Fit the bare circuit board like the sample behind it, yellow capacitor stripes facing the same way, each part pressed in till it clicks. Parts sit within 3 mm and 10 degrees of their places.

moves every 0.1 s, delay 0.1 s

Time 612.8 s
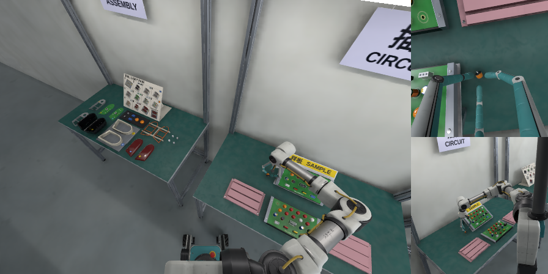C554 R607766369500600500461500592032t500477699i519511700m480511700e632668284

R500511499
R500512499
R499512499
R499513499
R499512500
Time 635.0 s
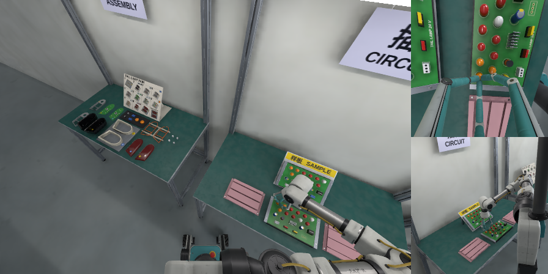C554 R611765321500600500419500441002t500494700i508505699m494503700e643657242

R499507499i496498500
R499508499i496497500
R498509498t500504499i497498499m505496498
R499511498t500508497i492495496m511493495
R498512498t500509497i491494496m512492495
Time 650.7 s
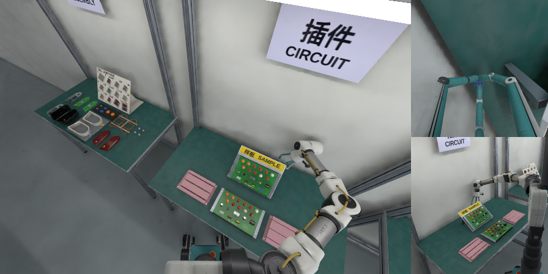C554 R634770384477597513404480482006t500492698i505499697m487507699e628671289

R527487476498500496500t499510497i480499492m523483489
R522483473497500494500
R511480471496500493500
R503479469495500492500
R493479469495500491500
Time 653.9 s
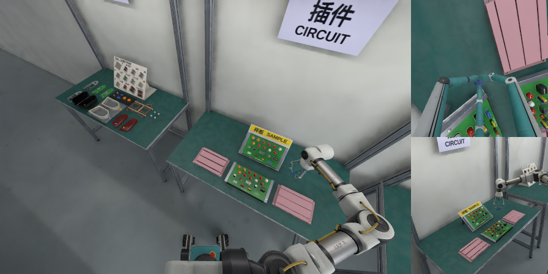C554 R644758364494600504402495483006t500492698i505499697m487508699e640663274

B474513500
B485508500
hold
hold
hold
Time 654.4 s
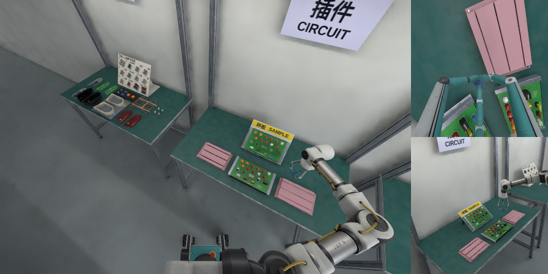C554 R645758364494600504402495483006t500492698i505499697m487508699e639663272

hold
hold
hold
hold
hold
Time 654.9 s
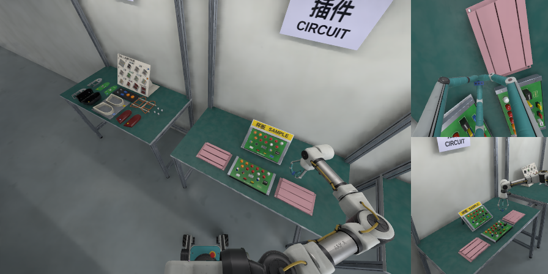C554 R644758363494600503402495483006t500492698i505499697m487508699e638663271

hold
R492491497500506499500
R484485495500512499500
R474483492500518498500
R467486489500521498500
R462490487500523498500
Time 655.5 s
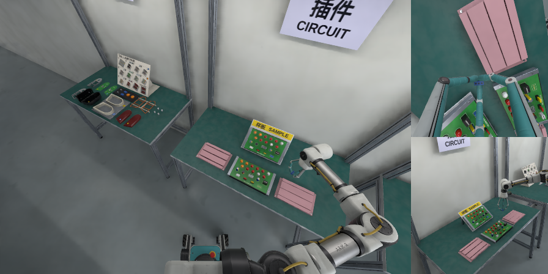C554 R640754362496600504400496495006t500492698i505499697m487508699e639661269

R460493487500524499500
R460496487500524499500
R459498488500524499500
R459499488501523498500
R459500488501523498500
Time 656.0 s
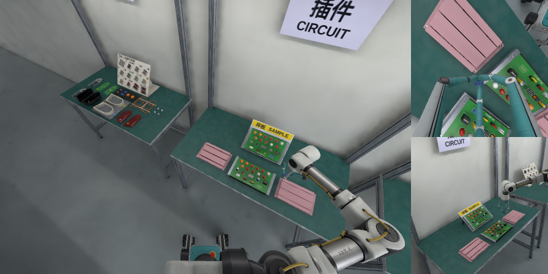C554 R623752357501600505405499530006t500492698i505499697m487508699e640661265

R460501487501524499500
R460503487501524499500
R460504488502524499500
R460505488502523499500
R460507487502523499500e497502510
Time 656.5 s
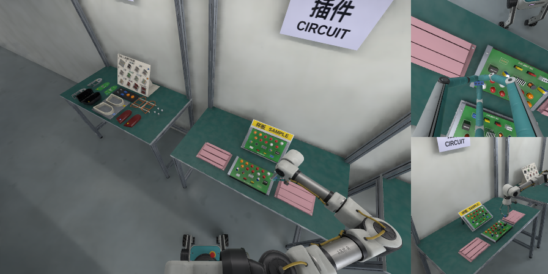C554 R606753352505600506422500562006t500492698i505499697m487508699e640663266

R461509487502523499500e497504510
R462512489503524499500e496506512
R466515489503523499500
R474518492503519499500
R484519494502514500500
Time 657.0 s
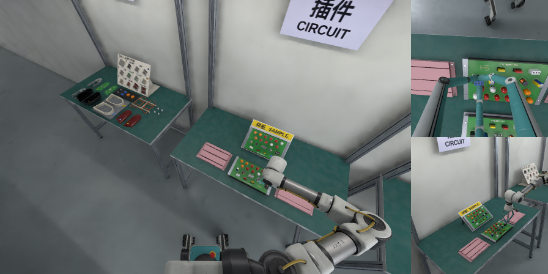C554 R590758348510599508448499586006t500492698i505499697m487508699e638665272

R492513497501508500500
hold
hold
R499499499
hold
hold
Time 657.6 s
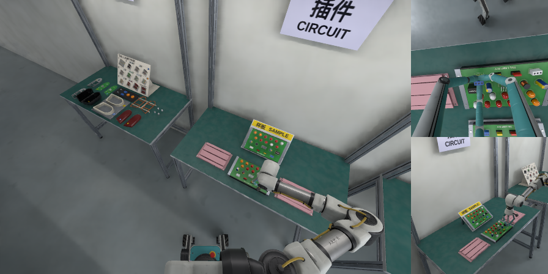C554 R587764346511599508460497591006t500492698i505499697m487508699e637668274

hold
R499504499501499501500
R500509498502499502500
R500512497502499502500
R500510498502499501500
R499507499
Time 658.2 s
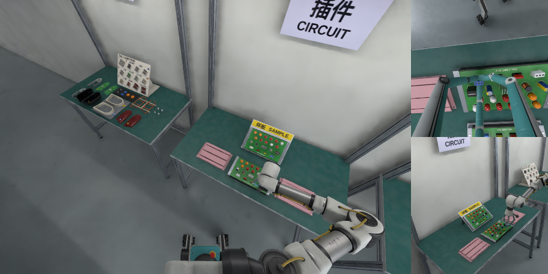C554 R587767346509599509459495591006t500492698i505499697m487508699e637669273

R499505499
R499503499
R499502499
R499501499
R499501499
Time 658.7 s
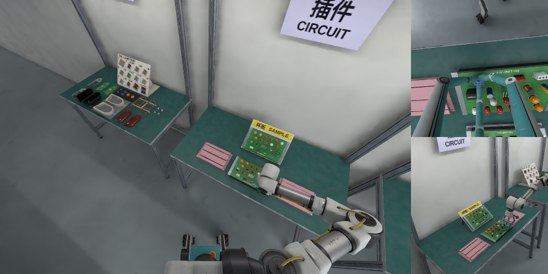C554 R587769346509599510458495591006t500492698i505499697m487508699e637669273

hold
hold
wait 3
R499500499
hold
hold
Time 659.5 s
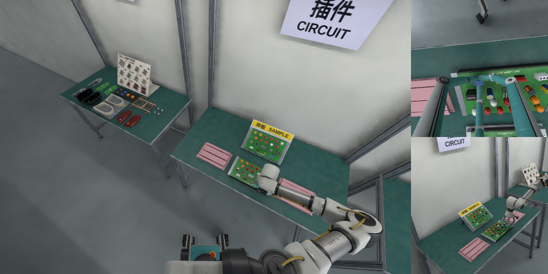C554 R587770346509599510458494591006t500492698i505499697m487508699e637670273

hold
Rt499506498i486498494m521487491
Rt500502499i495500498m507496497
Rt500499500i500501500m499500500
R499499499t500499500i501501500m499500500
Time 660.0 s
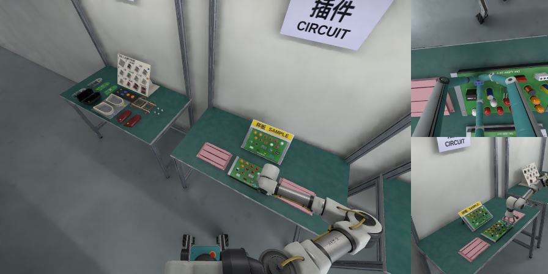C554 R587770346509599510458494591007t500491698i506499697m487509699e637670273

Rt500498500i502501500m499500500
Rt500498500i502502500m499500500
Rt500496500i503502500m497501500
hold
Rt500497501i504503501
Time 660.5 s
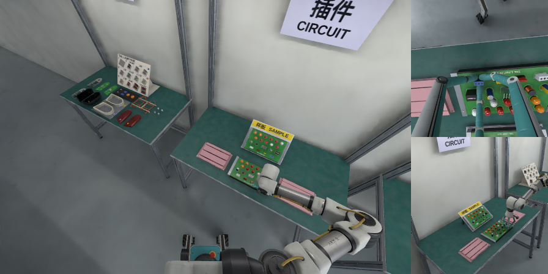C554 R587770346509599510458494591014t500487698i509501697m484510700e637670273

Rt500497501i505505502m501500500
Rt500496501i506506502m501499500
R499497499i504505502
R499496499t500497500i503503501
R499494499
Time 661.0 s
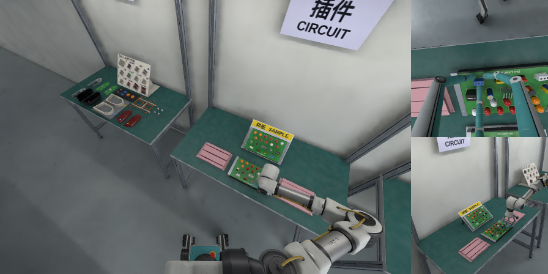C554 R587770346509599510458494591023t500482699i516508699m484509700e637670273

R499494499t500499500i501501500
R499492499
R499490499i500501500
R499487500
R500487500499500500500t500502500i498499500m503499500
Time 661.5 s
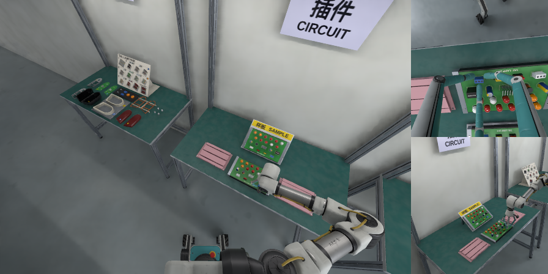C554 R587767346509599510458494591025t500481699i517509699m484509700e637669272

R503492503494500505500t500504500i496498500m504498500
R505497505490500509500t500504500m504498500
R504499506491500508500t500504500i496498500m504497500
R501498503495500505500t500504500i496498500m504497500
Rt500504500i496498500m504497500
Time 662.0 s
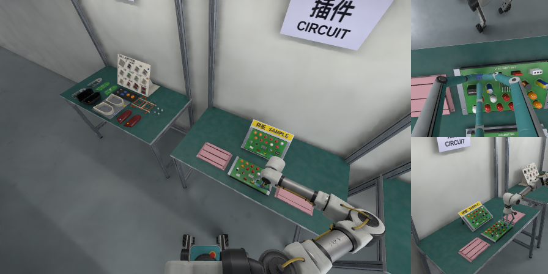C554 R588765347501600501458500591014t500486699i512507699m489506700e637667273

Rt500504500i496498500m505498500
Rt500504500i496497500m505498500
R499500499t500504500i496497500m505498500
R499502499t500504500i496497500m504497500
R499505499t500504500i495498500
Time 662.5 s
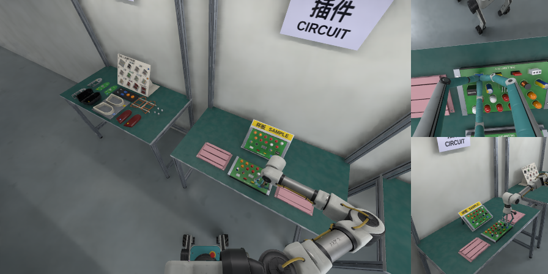C554 R588765347500600500459500591001t500492699i506503700m495503700e637667273

R499507499t500505500
R499508499t500503499i495498498m506497498
R500509498t500505498i493496497m508496497
R500512499t500513495i482490492m519490492
R500513498t500522490i472485485m529484485
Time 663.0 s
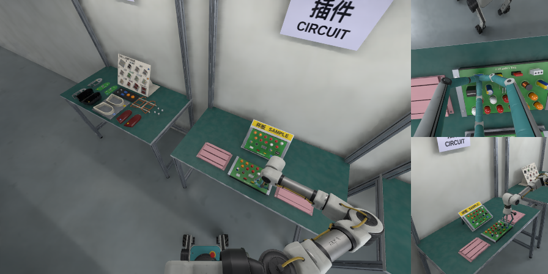C554 R588767348500600501459499591000t500494699i505502700m496502700e637668275

R499513498t500526488i468483482m533482482
R499513497t500525489
R499513497
hold
hold
R499507497t500521491i473485486m528484486
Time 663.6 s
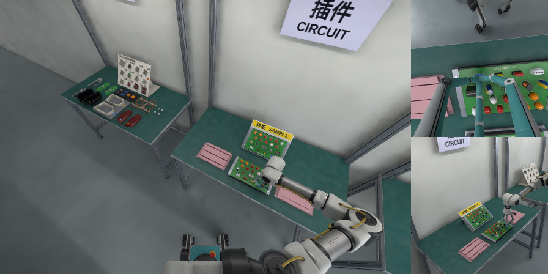C554 R589767349500600501459499591000t500495698i504501698m496501699e638669276

R499502497t500508496i487494494m513493494
R499501497t500493500i505504499m495503499
Rt500488501i511507501m489507501
hold
Rt500490502i509506502m492505502
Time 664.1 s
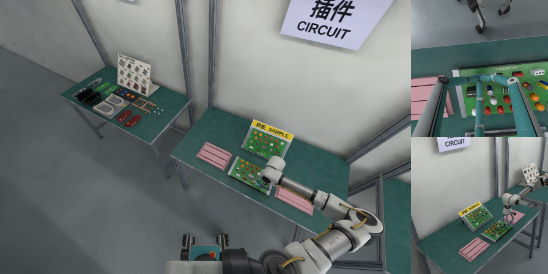C554 R588767348500600500459500591008t500489698i509505698m490506699e637668274

Rt500492502i507505502
R499499498t500496501
R498493498t500501500i507504503
R498485499i508504503
R498479499i502501501
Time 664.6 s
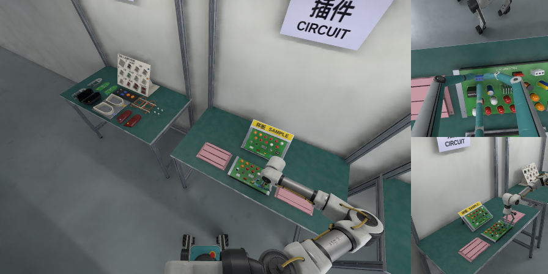C554 R588766347500600500459500591024t500482700i517510700m485509700e637668274

R499475499t500497500i500500499m497502500
R497472499t500491500i504502499m492504500e503489496
R493468499t500486500i509505499m488507500
R481469498t500484500i514508500m485508500
R471473497t500484500i515509500m485509500
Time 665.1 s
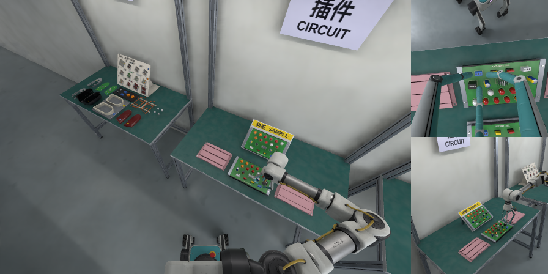C554 R587755347500600500459500591044t500471700i524514700m476514700e637664272

R462481497t500483500i516509500m485509500
R460488497t500483500i516509500m485509500
R464493498t500483500i516509500m484509500
R470495498t500487500i512507500m488507500
R481497498
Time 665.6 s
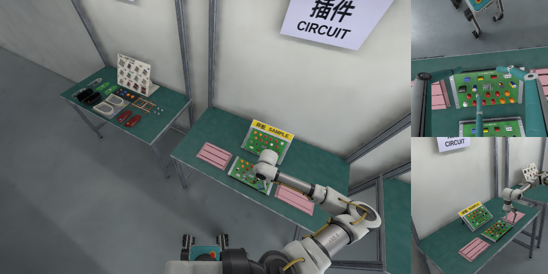C554 R571748346500600500458500591099t500444700i549528700m452528700e635665280

hold
hold
hold
hold
hold
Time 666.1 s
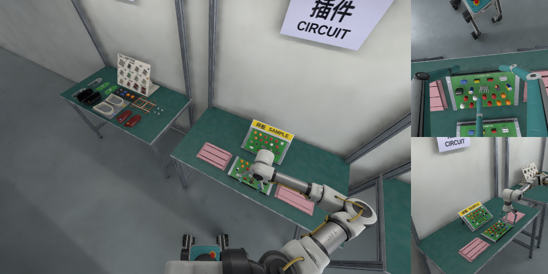C554 R568748346500600500459500591109t500439700i553531700m447530700e633665282

hold
hold
hold
hold
hold
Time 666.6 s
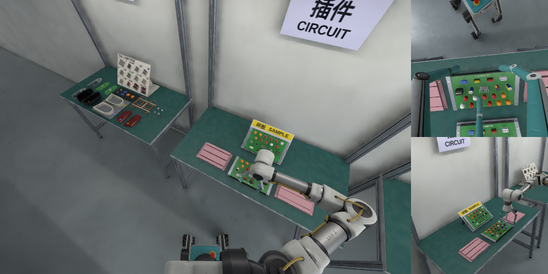C554 R568748346500600500459500591109t500439700i553531700m447530700e633665282

done
